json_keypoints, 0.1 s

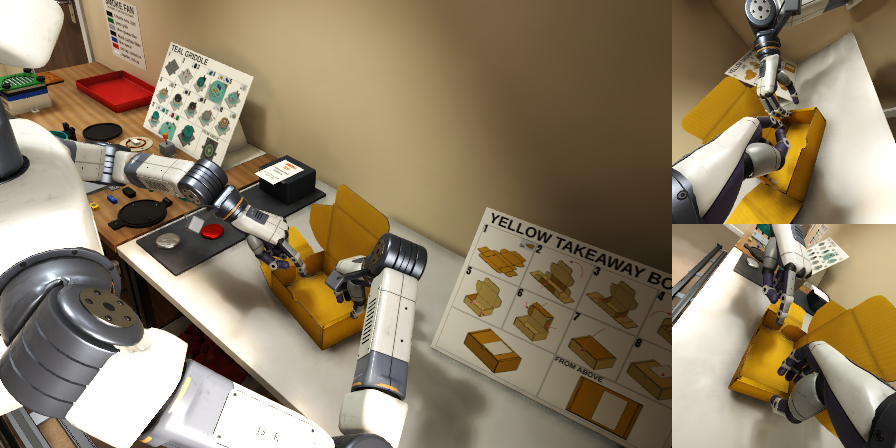R 523 -91 888, 0 2 -100, 16 99 2, 30, tips 14 24 124, 21 69 125, 4 69 125, -12 69 122, -27 72 109. L 443 50 910, 15 -15 -98, -68 70 -21, 0, tips 33 -78 94, 28 -110 121, 6 -40 64, -10 -38 59, -22 -38 54. Base. Camera 72 -609 1575, 50 64 -59, 81 -58 6
{"right": {"points": [523.4, -93.2, 1008.4, 519.3, -116.0, 888.0, 527.5, -66.5, 888.8], "thumb": [14.4, 24.0, 123.9], "index": [21.4, 69.3, 125.0], "middle": [4.1, 69.1, 124.9], "ring": [-12.2, 69.3, 121.6], "little": [-27.4, 72.2, 109.2]}, "left": {"points": [425.5, 68.8, 1027.0, 436.3, 57.4, 907.6, 449.8, 43.3, 911.8], "thumb": [32.8, -78.4, 94.3], "index": [28.5, -109.8, 121.0], "middle": [5.6, -40.3, 63.6], "ring": [-9.6, -38.0, 58.7], "little": [-22.0, -37.8, 54.3]}, "base": [0.0, 0.0, 0.000]}

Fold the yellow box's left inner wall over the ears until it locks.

{"right": {"points": [520.3, -82.9, 1006.4, 517.4, -101.4, 885.7, 524.8, -56.7, 887.2], "thumb": [15.4, 28.0, 123.9], "index": [21.4, 65.4, 125.0], "middle": [4.1, 65.1, 124.9], "ring": [-12.2, 64.3, 121.6], "little": [-27.4, 67.2, 109.2]}, "left": {"points": [427.0, 88.2, 1022.6, 442.8, 72.7, 904.3, 456.4, 59.0, 909.6], "thumb": [32.1, -78.5, 94.6], "index": [28.8, -109.5, 121.4], "middle": [5.8, -40.1, 63.4], "ring": [-9.6, -38.1, 58.7], "little": [-21.9, -37.8, 54.3]}, "base": [0.0, -0.1, 0.000]}
